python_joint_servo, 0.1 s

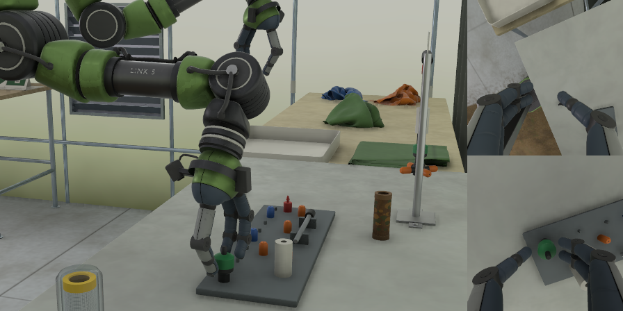R joints 22 14 74 -34 -94 -80, 494 -434 49, 5 8 -99, 53 84 10, 41, tips 0 -30 145, 12 29 146, -12 29 146. L joints 3 21 99 24 -95 140, 603 209 254, -7 7 -99, 71 -70 -10, 38, tips 0 28 145, 12 -27 147, -12 -27 147. Torso joints 820. Base. Camera 454 -1258 380, 6 97 -22, 100 -6 1
right.servo_j([0.377, 0.245, 1.298, -0.587, -1.648, -1.398])
right.gripper.move(0.041)
right.move_thumb(0.000, -0.030, 0.145)
right.move_index(0.012, 0.029, 0.146)
right.move_middle(-0.012, 0.029, 0.146)
left.servo_j([0.045, 0.371, 1.724, 0.428, -1.655, 2.446])
left.gripper.move(0.038)
left.move_thumb(0.000, 0.028, 0.145)
left.move_index(0.012, -0.027, 0.147)
left.move_middle(-0.012, -0.027, 0.147)
torso.move(0.820)
base.move(0.000, 0.000, 0.000)

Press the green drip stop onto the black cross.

right.servo_j([0.377, 0.244, 1.298, -0.587, -1.647, -1.397])
right.gripper.move(0.033)
right.move_thumb(0.000, -0.026, 0.145)
right.move_index(0.012, 0.024, 0.146)
right.move_middle(-0.012, 0.024, 0.146)
left.move_thumb(0.000, 0.028, 0.146)
